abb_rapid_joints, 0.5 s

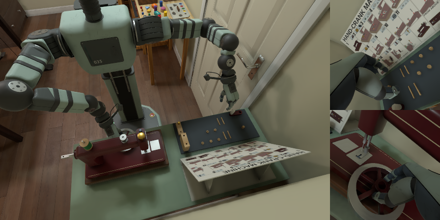R joints 103 9 43 125 35 52 15, 396 -6 72, -1 34 -94, 100 2 0, 13, tips 13 22 105, 13 59 105, 5 37 57, -8 34 51. L joints 133 108 63 114 72 17 -77, 384 494 189, 0 0 -100, -98 -18 0, 24, tips 13 -13 104, 13 -65 106, 5 -36 62, -8 -34 55. Torso joints 782. Base. Camera 750 115 849, -52 12 -85, 24 97 0
T_ROB_R: MoveAbsJ [103.5,9.3,43.5,125.4,34.8,52.4,15.1], vmax, fine, tool0;
T_ROB_R: g_MoveTo 13.3;
T_ROB_R: Set_thumb [13.2,21.7,104.6];
T_ROB_R: Set_index [12.7,58.6,105.3];
T_ROB_R: Set_middle [5.3,36.6,56.8];
T_ROB_R: Set_ring [-8.2,33.7,51.1];
T_ROB_L: MoveAbsJ [133.0,108.3,63.0,114.4,72.0,16.8,-76.7], vmax, fine, tool0;
T_ROB_L: g_MoveTo 24.3;
T_ROB_L: Set_thumb [12.9,-13.4,104.2];
T_ROB_L: Set_index [12.8,-64.5,105.5];
T_ROB_L: Set_middle [5.0,-36.0,61.9];
T_ROB_L: Set_ring [-8.4,-34.0,55.4];
Set_torso [781.9];
Set_base [0.0,0.0,0.0];

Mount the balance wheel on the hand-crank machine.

T_ROB_R: MoveAbsJ [107.7,11.4,45.2,129.6,37.0,50.6,17.8], vmax, fine, tool0;
T_ROB_R: g_MoveTo 0.5;
T_ROB_R: Set_thumb [15.0,43.9,96.7];
T_ROB_R: Set_index [15.9,36.1,97.4];
T_ROB_R: Set_middle [5.4,37.7,52.8];
T_ROB_R: Set_ring [-8.2,34.8,47.9];
T_ROB_L: MoveAbsJ [133.0,108.5,63.1,114.6,72.1,16.9,-76.6], vmax, fine, tool0;
T_ROB_L: g_MoveTo 24.4;
T_ROB_L: Set_thumb [12.8,-13.5,104.2];
T_ROB_L: Set_index [12.7,-64.4,105.5];
T_ROB_L: Set_middle [5.0,-36.1,62.0];
T_ROB_L: Set_ring [-8.4,-34.0,55.5];
Set_base [0.0,0.2,0.0];
